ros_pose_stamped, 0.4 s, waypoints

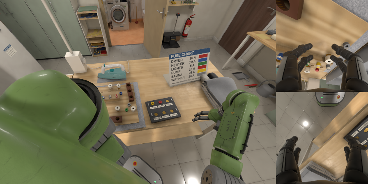R 511 -137 158, 0 0 -100, 0 100 0, 126, tips 18 -74 147, 18 74 147, -18 74 147, -18 -74 147. L 132 576 77, 12 25 -96, -92 39 -1, 51, tips 18 33 147, 18 -34 147, -18 -33 146, -18 33 146. Base. Head 37 53. Camera 91 46 764, 48 37 -80, 60 -80 0
right_pose: {position: {x: 0.5109, y: -0.1371, z: 0.1582}, orientation: {x: 0.000, y: -1.000, z: 0.000, w: 0.001}}
right_gripper: {position: 0.1261}
right_thumb: {thumb_x: 0.0184, thumb_y: -0.0738, thumb_z: 0.1467}
right_index: {index_x: 0.0184, index_y: 0.0736, index_z: 0.1467}
right_middle: {middle_x: -0.0184, middle_y: 0.0736, middle_z: 0.1467}
right_ring: {ring_x: -0.0184, ring_y: -0.0736, ring_z: 0.1467}
left_pose: {position: {x: 0.1324, y: 0.5759, z: 0.0773}, orientation: {x: -0.546, y: 0.826, z: 0.073, w: 0.121}}
left_gripper: {position: 0.0510}
left_thumb: {thumb_x: 0.0183, thumb_y: 0.0333, thumb_z: 0.1469}
left_index: {index_x: 0.0184, index_y: -0.0336, index_z: 0.1468}
left_middle: {middle_x: -0.0184, middle_y: -0.0331, middle_z: 0.1462}
left_ring: {ring_x: -0.0184, ring_y: 0.0331, ring_z: 0.1463}
base: {forward: 0.0000, left: 0.0000, turn_left: 0.000}
head: {pan: 0.648, tilt: 0.920}

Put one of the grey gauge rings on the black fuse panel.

right_pose: {position: {x: 0.5107, y: -0.1363, z: 0.1584}, orientation: {x: 0.000, y: -1.000, z: 0.000, w: 0.001}}
left_pose: {position: {x: 0.0523, y: 0.6460, z: 0.0678}, orientation: {x: -0.634, y: 0.759, z: 0.095, w: 0.113}}
left_gripper: {position: 0.0509}
left_index: {index_x: 0.0184, index_y: -0.0335, index_z: 0.1469}
left_middle: {middle_x: -0.0184, middle_y: -0.0329, middle_z: 0.1463}
left_ring: {ring_x: -0.0184, ring_y: 0.0330, ring_z: 0.1464}
base: {forward: 0.0000, left: -0.0001, turn_left: 0.000}
head: {pan: 0.647, tilt: 0.920}
